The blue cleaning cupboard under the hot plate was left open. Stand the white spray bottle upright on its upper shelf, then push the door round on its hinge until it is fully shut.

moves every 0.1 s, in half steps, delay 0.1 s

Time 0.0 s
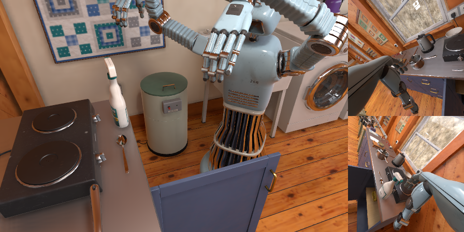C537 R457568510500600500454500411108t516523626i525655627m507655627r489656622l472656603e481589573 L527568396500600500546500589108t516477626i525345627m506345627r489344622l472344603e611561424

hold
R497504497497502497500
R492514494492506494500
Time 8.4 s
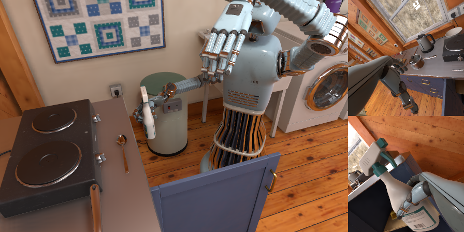C537 R461689497519526405402500481057t516544628i525616628m506618628r488618623l472616606e555676583 L527568396500600500546500589108t516477626i525345627m506345627r489344622l472344603e611561424

R508578434500518500500
R505576431502520499500
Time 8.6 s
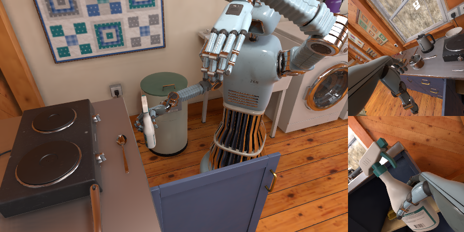C537 R461698489512525404401500487057t516544628i525616628m506618628r488618623l472616606e557680575 L527568396500600500546500589108t516477626i525345627m506345627r489344622l472344603e611560424

R504574427502520499500e511536418
R502570423500522500500e497532425
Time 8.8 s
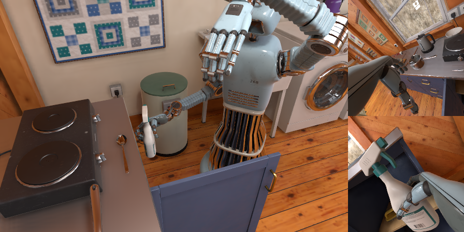C537 R461707481505526403400500495057t516544628i525616628m506618628r488618623l472616606e559685567 L527568396500600500546500589108t516477626i525345627m506345627r489344622l472344603e611561424

R499568420500524500500e468528445
R498560429502522499500e454522454
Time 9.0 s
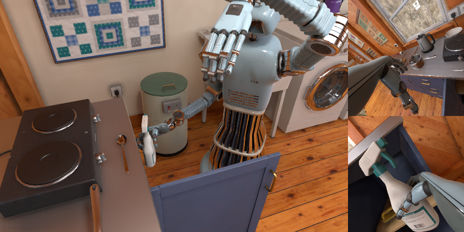C537 R461715473497525403400500503057t516544628i525616628m506618628r488618623l472616606e558688559 L527568396500600500546500589108t516477626i525345627m506345627r489344622l472344603e611561424

R496550442501520497500e456518455
R497534457501516497500e463514464
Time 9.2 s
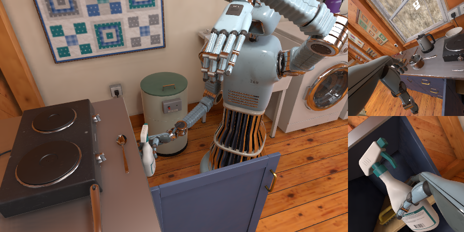C537 R460722464488526404401499512057t516544628i525616628m506618628r488618623l472616606e552691554 L527568395500600500546500589108t516477626i525345627m506345627r489344622l472344603e611561424

R498524469502510499500e470510474
R501512483e481504485
